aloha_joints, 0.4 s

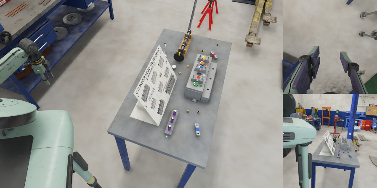R joints -67 116 69 105 -121 -101 44, 645 50 211, 0 0 -100, -100 0 0, 46. Torso joints 602. Base. Camera -233 -408 1107, 60 -7 -80, -15 -99 -3
[-1.171, 2.029, 1.211, 1.835, -2.114, -1.763, 0.768, 0.38, 0.602, 0.000, 0.000, 0.000]

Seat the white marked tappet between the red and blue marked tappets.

[-1.171, 2.028, 1.211, 1.835, -2.113, -1.762, 0.769, 0.38, 0.602, 0.014, 0.006, -0.024]
